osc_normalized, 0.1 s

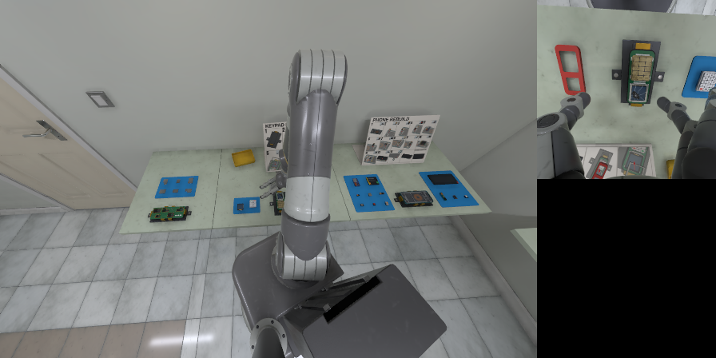R 400 -190 88, 0 0 -100, 42 91 0, 111, tips 0 -72 176, 30 125 157, 0 62 178, -30 125 157. Base. Head -28 55. Camera 4 122 917, 51 -27 -82, -47 -88 0

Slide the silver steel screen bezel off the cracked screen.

[0.017, 0.033, -0.001, 0.000, 0.000, 0.000, -0.23, 0.000, 0.015, -0.003, 0.000, 0.000, 0.000, 0.000, -0.020, 0.000, 0.000, 0.000, 0.000, 0.000, 0.000, 0.000, 0.000, 0.000]
